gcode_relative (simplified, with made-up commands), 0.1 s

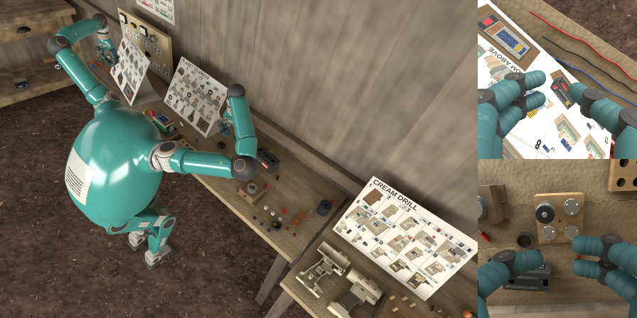R 362 -308 238, 0 1 -100, 0 100 1, 24, tips 0 -21 130, 12 20 131, -12 20 131. L 313 621 200, 0 -2 -100, -45 89 -2, 22, tips 0 20 146, 12 -19 147, -12 -19 147. Base. Camera -348 -888 1075, 56 40 -73, 68 -73 11

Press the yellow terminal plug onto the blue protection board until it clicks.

T1 G91 G1 X-13.4 Y-19.6 Z0.3 A0.0 B0.0 C0.0 S24.2
T2 G91 G1 X0.0 Y0.0 Z0.0 A0.0 B0.0 C0.0 S21.2
